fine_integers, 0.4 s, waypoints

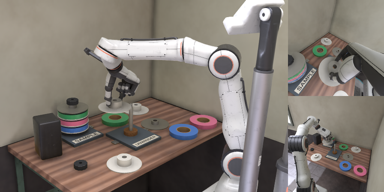R 600 107 205, 24 4 -97, 11 -99 -1, 32, tips 21 29 177, 21 100 178, 9 64 89, -15 61 80, -31 59 72. Base. Camera -502 1082 757, 65 -68 -34, -71 -70 2
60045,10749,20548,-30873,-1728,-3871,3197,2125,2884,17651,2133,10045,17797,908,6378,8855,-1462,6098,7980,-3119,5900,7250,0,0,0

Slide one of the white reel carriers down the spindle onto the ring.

60098,2140,21889,-31046,-1211,-3914,1650,2238,4613,17373,2353,8251,17400,910,6339,8875,-1496,6146,7946,-3036,5881,7293,4,3,0
